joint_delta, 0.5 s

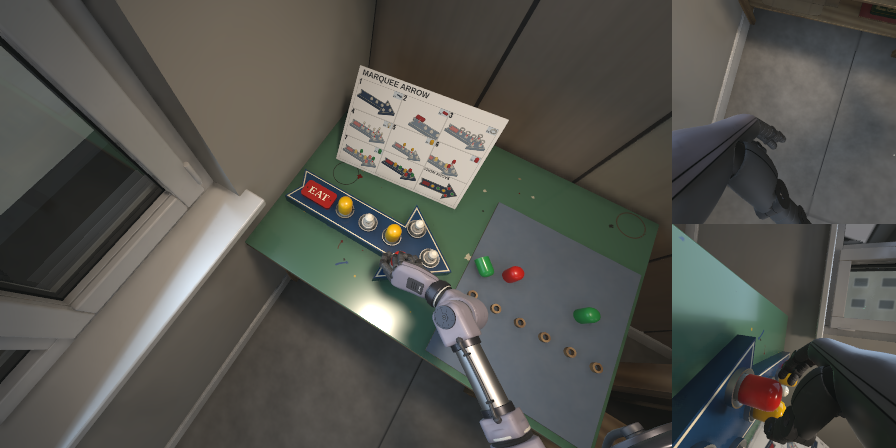R joints -28 6 110 50 -29 -118, 380 -242 911, 77 -25 -58, 31 95 0, 52, tips 15 13 124, 23 80 125, 5 81 125, -11 41 66, -27 37 59. L joints -34 0 51 6 -32 0, -168 256 660, -79 -9 -61, -61 -3 79, 96, tips 15 12 123, 26 -105 124, 5 -106 125, -16 -106 122, -40 -102 103. Torso joints 646. Base. Camera 214 -15 1733, 35 -10 -93, -27 -96 0

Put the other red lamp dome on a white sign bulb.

R448717626481433793499t500500500i501500499m500500500r500500500l500500500 L500499500499500500500t500500500i500500500m500500500 B500500500
